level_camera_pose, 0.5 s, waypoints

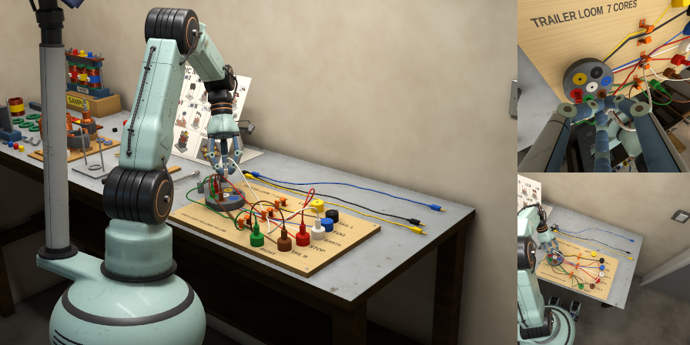R -119 674 1666, 4 87 -49, 7 -49 -87, 4, tips 0 -7 145, 10 4 147, -12 3 147. Base. Camera 782, -2 38 92, 100 5 0
R470669666504587451507451413004t500500500i500500500m500500500 B500500500

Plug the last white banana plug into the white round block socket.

R468675666505584446508446416000t500508495i484493491m517494491
